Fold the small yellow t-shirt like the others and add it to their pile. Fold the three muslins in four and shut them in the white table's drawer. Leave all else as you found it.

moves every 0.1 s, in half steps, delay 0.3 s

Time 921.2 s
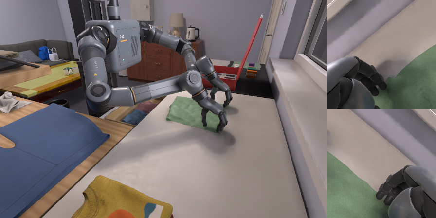C528 R558603406501600500591499459041t517518624i526575625m506576625r485576621e447566396 L582603460501600499408501540042t517482624i526424625m506424625r485424621e540547560

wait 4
R500502500 L500502500
R500504500 L500504500
R500506500 L500508500
R500508500 L500508500
R498510501 L500508500
L500508500
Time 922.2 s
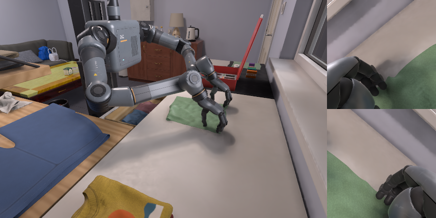C528 R559603406501600500591499459041t517518624i526575625m506576625r485576621e447566396 L582604461501600499408501540042t517482624i526424625m506424625r485424621e539547560

L500512500
R500512500t501500500
Lt501500500
Rt501499500
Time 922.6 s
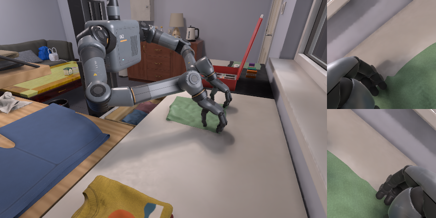C528 R558603406501600500591499459041t516518624i526575625m506576625r485576621e447567397 L582604461501600499408501540042t516483624i526424625m506424625r485424621e539548560

hold
Rt501499500
R499510498i500501499 Lt501499500
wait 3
R502510499
R502510499499500503500t501498500 L500512500501500502500
R500512500500500504500
L500512500501500502500
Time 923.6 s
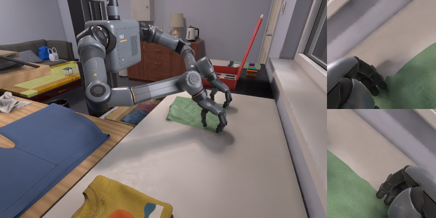C528 R558603406501600500591499459041t517518623i526576624m506576625r485576621e447567397 L582604461501600499408501540042t516483623i526424625m506424625r485424621e539548560

R500510500t500501500i500498500m500499500r500498500 Lt501497500i500502500m500502500r500502500
Rt500509499i500496500m500498500r500494500 L500510500t501491499i500505500r501506500
R500512500t501520496i499490499m500494499 Lt502480496i499510498m500505499
Rt503532491i499483497m500490498 Lt503469491i499517496m500509498r500505500
Rt503531489i498481495m500489497r500496500 L498510501t503471489i499518495m500511497r500504500
